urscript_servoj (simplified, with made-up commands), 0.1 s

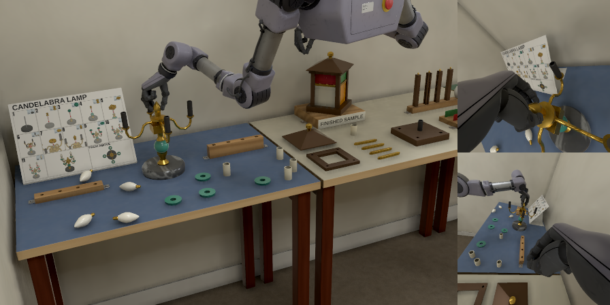R joints 4 47 129 83 -83 -6, 395 -256 376, -21 25 -94, 66 75 5, 0, tips 15 41 124, 21 51 125, 5 49 125, -12 41 60, -27 39 55. L joints 22 -3 85 -22 -75 30, 591 302 251, 0 1 -100, -86 -51 0, 20, tips 16 -29 124, 22 -64 126, 5 -65 125, -12 -41 58, -27 -38 54. Torso joints 710. Base. Camera -943 1234 831, 71 -58 -40, -65 -76 -5
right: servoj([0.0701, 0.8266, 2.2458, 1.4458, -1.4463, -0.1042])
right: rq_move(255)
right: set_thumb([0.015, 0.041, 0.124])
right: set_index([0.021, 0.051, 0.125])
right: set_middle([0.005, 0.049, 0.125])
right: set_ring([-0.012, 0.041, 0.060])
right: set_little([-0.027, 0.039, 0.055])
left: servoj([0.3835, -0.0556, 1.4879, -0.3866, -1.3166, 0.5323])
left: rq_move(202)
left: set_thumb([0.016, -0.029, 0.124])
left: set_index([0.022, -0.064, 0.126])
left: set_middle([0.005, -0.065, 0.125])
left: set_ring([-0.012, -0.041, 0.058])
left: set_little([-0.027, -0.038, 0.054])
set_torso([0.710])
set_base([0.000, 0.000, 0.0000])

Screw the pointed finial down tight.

right: servoj([0.0704, 0.8243, 2.2464, 1.4435, -1.4483, -0.1038])
right: set_thumb([0.015, 0.044, 0.123])
right: set_index([0.021, 0.049, 0.124])
right: set_middle([0.005, 0.049, 0.124])
right: set_ring([-0.011, 0.041, 0.060])
left: servoj([0.3526, 0.0648, 1.5877, 0.0168, -1.2934, 0.0745])
left: rq_move(242)
left: set_thumb([0.017, -0.047, 0.118])
left: set_index([0.021, -0.053, 0.122])
left: set_middle([0.005, -0.055, 0.121])
left: set_ring([-0.011, -0.041, 0.058])
left: set_little([-0.027, -0.039, 0.052])
set_base([0.000, 0.000, -0.0001])
